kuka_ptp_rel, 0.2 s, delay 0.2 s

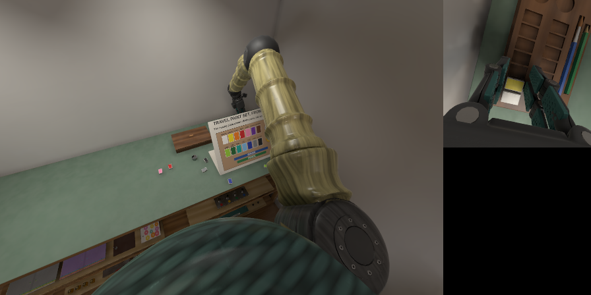R joints 111 27 -8 61 -31 -46 93, 838 -706 45, -7 -33 -94, -98 18 1, 35. Torso joints 659. Base. Head -33 48. Camera 117 -45 726, 56 -37 -74, -55 -83 0

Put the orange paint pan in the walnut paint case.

PTP_REL {A1 1.15, A2 -0.19, A3 -0.39, A4 0.78, A5 0.07, A6 -0.31, A7 -0.07}
GRIP(44.4)
